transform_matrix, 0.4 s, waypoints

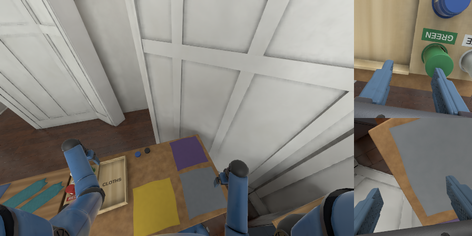R 337 -285 120, 0 0 -100, 0 100 0, 94. L 492 544 107, 0 0 -100, -24 97 0, 58. Base. Camera 132 -2 875, 71 -3 -70, -4 -100 0
right matrix: -1.000 0.000 0.000 0.337 0.000 1.000 -0.001 -0.285 0.000 -0.001 -1.000 0.120; gripper: 0.094
left matrix: -0.970 -0.243 -0.002 0.492 -0.243 0.970 -0.003 0.544 0.003 -0.002 -1.000 0.107; gripper: 0.058
base: 0.000 0.000 0.000

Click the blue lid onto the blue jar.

right matrix: -1.000 0.000 0.000 0.337 0.000 1.000 -0.001 -0.285 0.000 -0.001 -1.000 0.119
left matrix: -0.970 -0.244 -0.004 0.552 -0.244 0.970 -0.006 0.404 0.005 -0.005 -1.000 0.103; gripper: 0.062
